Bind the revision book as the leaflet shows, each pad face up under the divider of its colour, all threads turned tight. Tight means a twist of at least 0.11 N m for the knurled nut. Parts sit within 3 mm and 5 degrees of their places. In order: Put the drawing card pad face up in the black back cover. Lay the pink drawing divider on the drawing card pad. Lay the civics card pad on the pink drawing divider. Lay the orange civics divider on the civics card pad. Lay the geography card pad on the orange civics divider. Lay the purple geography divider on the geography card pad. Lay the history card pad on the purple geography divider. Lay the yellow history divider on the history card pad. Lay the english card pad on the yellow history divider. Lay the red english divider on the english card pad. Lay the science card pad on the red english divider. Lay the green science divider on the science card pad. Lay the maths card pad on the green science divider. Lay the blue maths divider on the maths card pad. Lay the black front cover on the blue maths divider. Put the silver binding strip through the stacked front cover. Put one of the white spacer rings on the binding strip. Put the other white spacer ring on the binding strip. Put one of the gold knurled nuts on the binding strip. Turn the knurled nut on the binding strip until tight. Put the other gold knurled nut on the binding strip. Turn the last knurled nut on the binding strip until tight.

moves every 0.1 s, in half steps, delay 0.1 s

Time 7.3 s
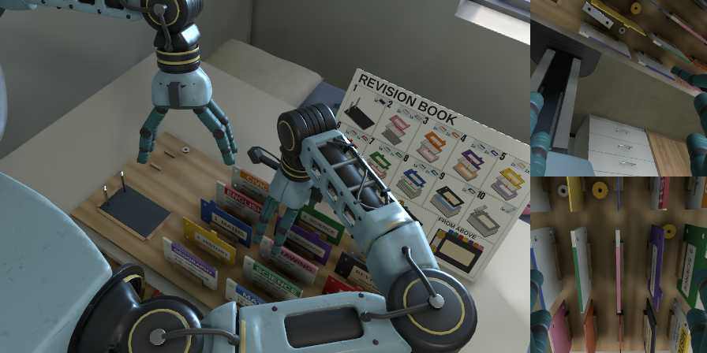C550 R526679377500600500554500584112t519434631i519566631m481566631r481434631e554624305 L484643377511593464599489501112t519566631i519434631m481434631r481566631e403599409

L528478419426418523500e490510507
L532468423419412533500e489510509
L538458431412406543500e488512510
L544452442404402555500e488512510
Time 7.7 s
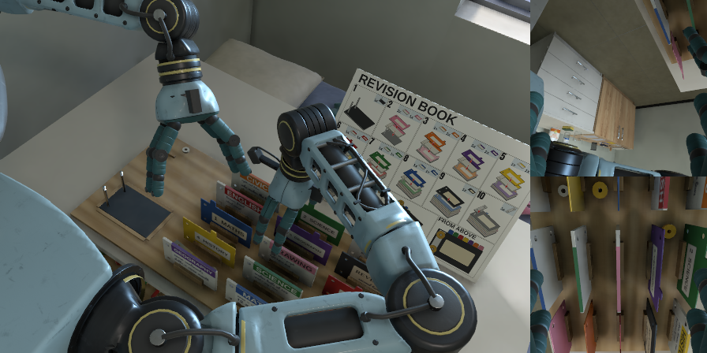C550 R526679376500600500554500584112t519434631i519566631m481566631r481434631e554624305 L489638363524573435586515548112t519566631i519434631m481434631r481566631e401600410

L551450461396398566500e488512510
L559450482385396578500e485514510
L564456505375394588500
L569468532367392597500
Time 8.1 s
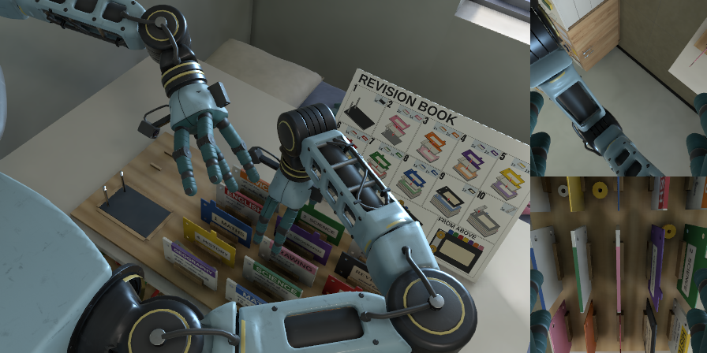C550 R526680376500600500554500584112t519434631i519566631m481566631r481434631e554624305 L500629356546540421530577557112t519566631i519434631m481434631r481566631e399601412

L571474559367394591500
L571464582394396556500e480490501
L563456602438396527500e474472492
L538458602489408509500e467458485
